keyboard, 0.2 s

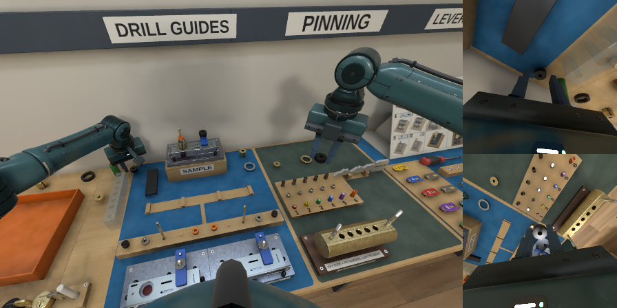R 226 320 358, 0 100 0, 84 0 -54, 27. L -369 507 509, -18 96 23, -80 0 -61, 40. Base. Head 0 41. Camera 544, 0 66 75, 100 0 0

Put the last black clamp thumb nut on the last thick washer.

R> a13 s15 q16 x10 L> a4 f15 w4
